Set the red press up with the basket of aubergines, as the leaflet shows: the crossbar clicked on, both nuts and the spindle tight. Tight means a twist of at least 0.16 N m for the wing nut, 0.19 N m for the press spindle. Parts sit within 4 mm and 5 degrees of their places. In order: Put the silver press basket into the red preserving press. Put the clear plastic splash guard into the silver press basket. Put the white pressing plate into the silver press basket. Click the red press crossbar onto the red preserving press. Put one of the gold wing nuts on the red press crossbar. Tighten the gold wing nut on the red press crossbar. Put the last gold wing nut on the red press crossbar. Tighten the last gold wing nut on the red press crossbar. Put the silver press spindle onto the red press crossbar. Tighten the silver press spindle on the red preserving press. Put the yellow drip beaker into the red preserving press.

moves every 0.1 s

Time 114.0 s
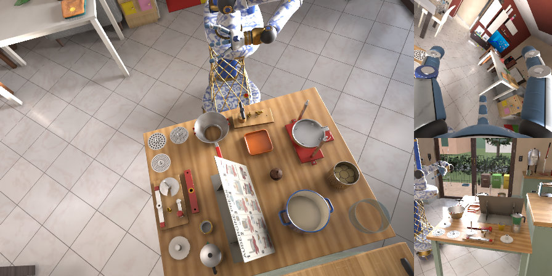C564 R479711465400507495494478597142t500418647i571541647m429541647e581706539

hold
Rt500498499i502501499m498501499
Rt500490495i509505495m491505495
Rt500481488i517510489m483510489
Rt500477483i521512484m479512484
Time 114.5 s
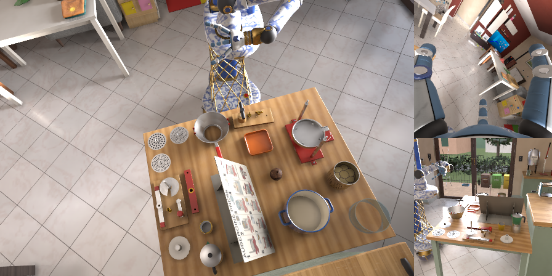C564 R479712465400507495494478597142t500408641i579545642m421545642e581706540

Rt500483485i517510486m483510486
hold
Rt500497497
hold
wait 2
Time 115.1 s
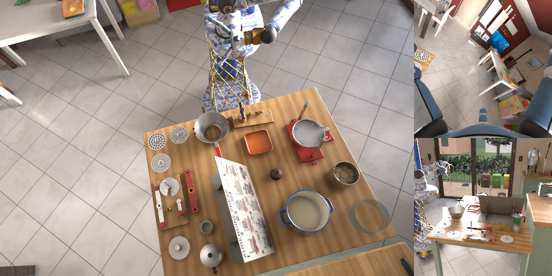C564 R479712465400507495494478597142t500391627i596555629m404555629e581706540

R502498499500499498500
R505496498501497496500
R507494498502495494500
R509491497503492491500
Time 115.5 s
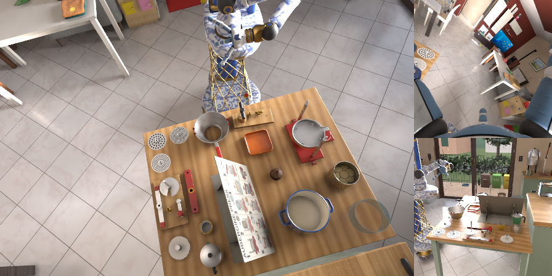C564 R480711464401511492490478597142t500391627i596555629m404555629e580701543

R511489496505490489500
R512489495506488487500e484461524
R512489494507486485500e479458525
R511489494508484484500
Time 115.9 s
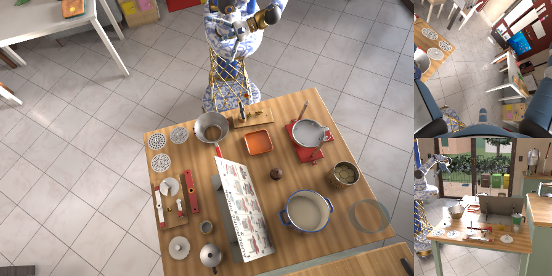C564 R487706461408532476467474591142t500391627i596555629m404555629e573684553

R509491494509483483500
R507494492510481482500
R505498490511479482500
R503503488511477483500
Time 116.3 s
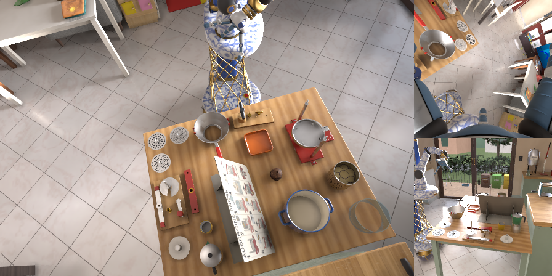C564 R491704458429558460437474573142t500391627i596555629m404555629e554662562

R501506486510474485500
R499507483508472489500e433466506
R498509483504473493500e439475503
R499515486502478493500e448483500
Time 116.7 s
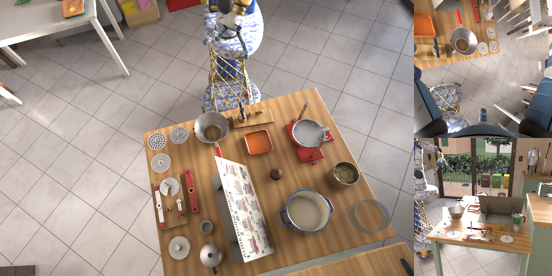C564 R492706452455573448413478544142t500391627i596555629m404555629e527647564

R500520492502485491500e456488497
R500523498503492488500e463491494
R501525501504496487500e469493491
R502527501504497487500e474495489
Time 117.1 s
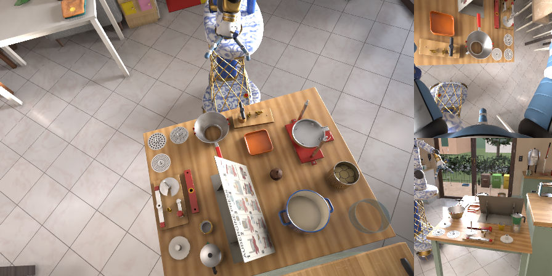C564 R492715449478579443404491525142t500391627i596555629m404555629e510643561

R503528501505498489500e478497487
R503526502505498491500e482498486
R503523503505498493500e487498487
R502519503504499495500e490499488
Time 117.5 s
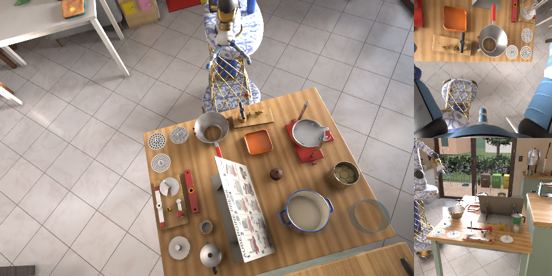C564 R494728449493586450402505522142t500391627i596555629m404555629e502642555

R501516502503500496500e493500490
R501512502503500497500e496500492
R501507501e498500495
hold
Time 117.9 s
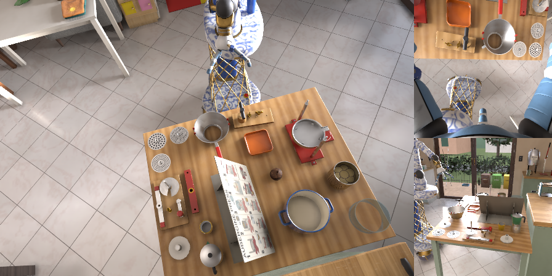C564 R494733450497588453403508522142t500391627i596555629m404555629e500642552

R500500500
hold
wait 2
B501503500
B502508500
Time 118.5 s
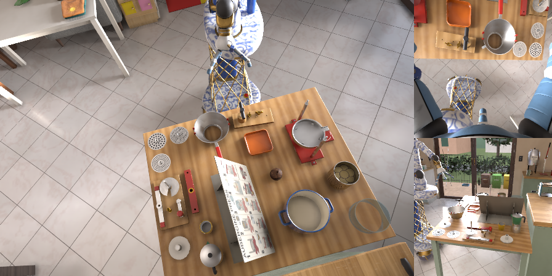C564 R494733450497588453403508522142t500391627i596555629m404555629e501642552

B503514500
B504518500
B505523500
B506528501
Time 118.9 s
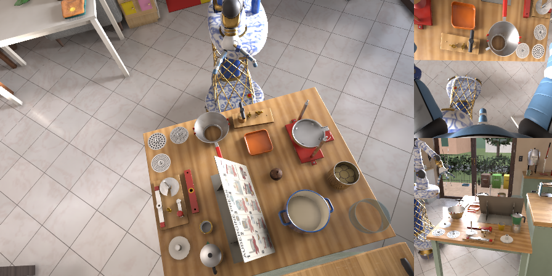C564 R502733449497588453403508522142t500391627i596555629m404555629e508642551

B507532501
B509536500
B510540500
B510545501
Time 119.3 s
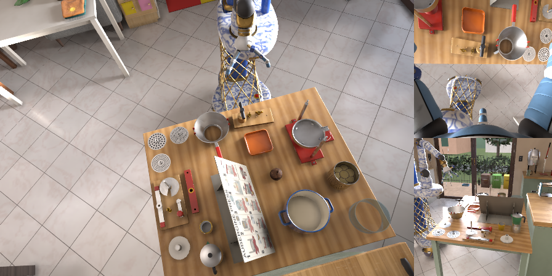C564 R518733448497588453403508522142t500391627i596555629m404555629e524642549

B511549501
B512552501
B512554500
B513556500
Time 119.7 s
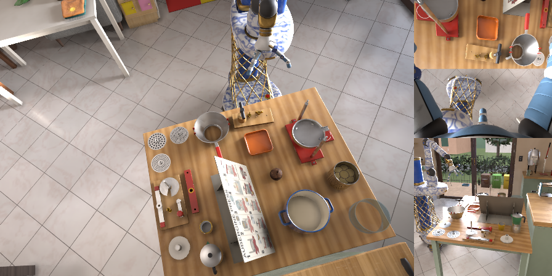C564 R541733445497588453403508521142t500391627i596555629m404555629e546642547

B513558501
B514562501
B514562501
B515564501
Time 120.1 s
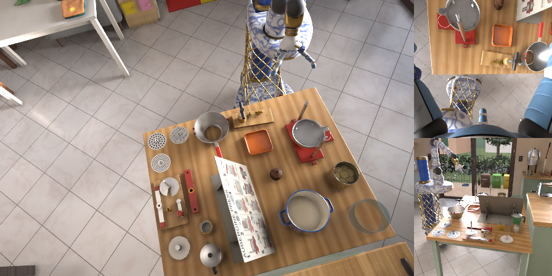C564 R567733442497588453403508521142t500391627i596555629m404555629e572642544

B515565501
B515564500
B515564500
B514564501
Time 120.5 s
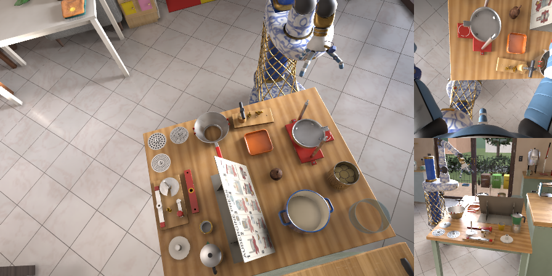C564 R595733439497588453403508521142t500391627i596555629m404555629e600642541

B514563501
B514560501
B514559501
B513557501
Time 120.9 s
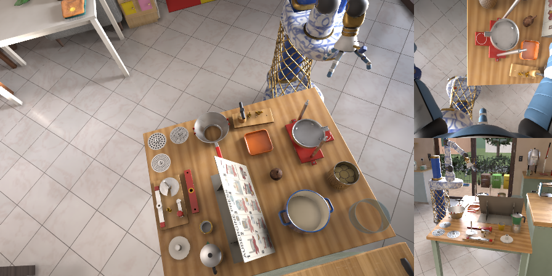C564 R622733436497588453403508521142t500391627i596555629m404555629e627642538

B512555501
B512552500
B512549500
B510545501
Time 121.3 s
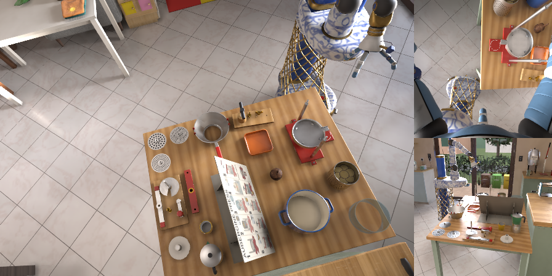C564 R646733434497588453402508521142t500391627i596555629m404555629e650642536

B509542501
B508537500
B508532500
B507528500
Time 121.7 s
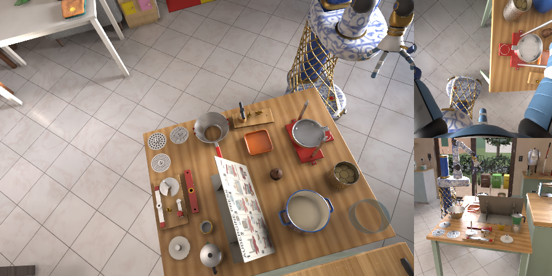C564 R663733433497588453402508520142t500391627i596555629m404555629e667642534

B505523501
B504519501
B503514500
B502509500
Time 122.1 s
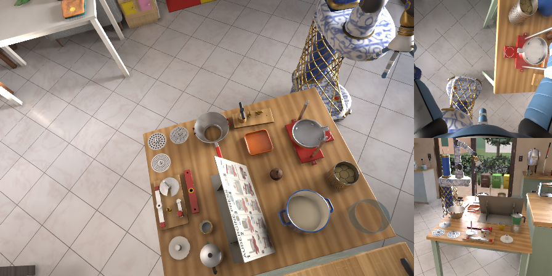C564 R671733432498588453402508520142t500391627i596555629m404555629e676642534

hold
B503502498
B507503492
B513506487
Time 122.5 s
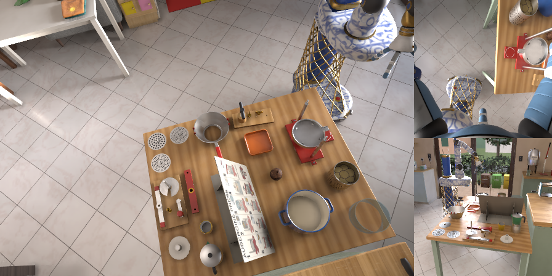C564 R672733431498588453403508521142t500391627i596555629m404555629e677642532

B518508481
B523510476
B528512471
B532514467
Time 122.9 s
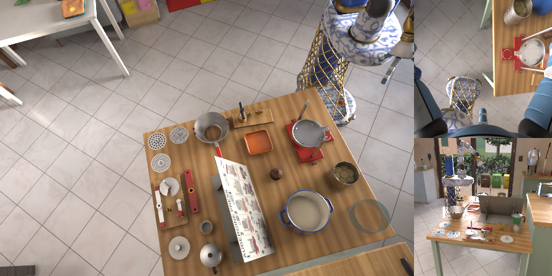C564 R670733424495588453404508527142t500391627i596555629m404555629e681642523

B536516463
B541517458
B544518456
B546519453
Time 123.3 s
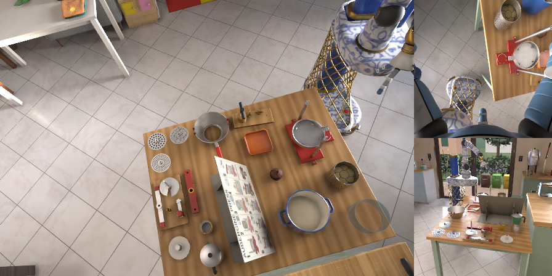C564 R663733407488588454408508539142t500391627i596555629m404555629e687642506

B548520451
B549520449
B551521447
B551521448
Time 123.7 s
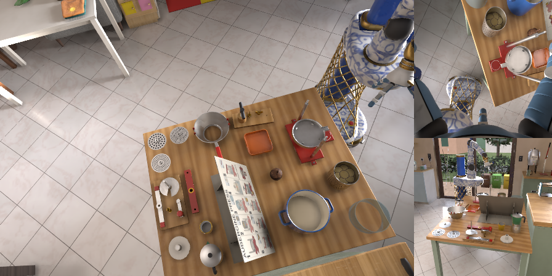C564 R653733391482588457415508553142t500391627i596555629m404555629e692642485

B551521449
B550520450
B548519451
B546519453
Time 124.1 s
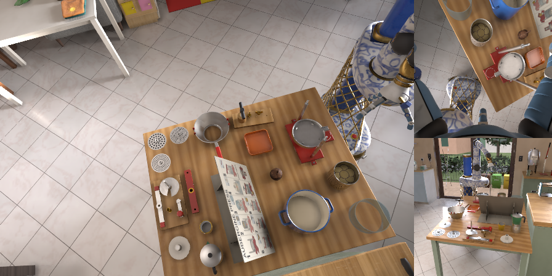C564 R642733377476588460423508563142t500391627i596555629m404555629e693642462

B543518456
B540517459
B536515462
B532514467
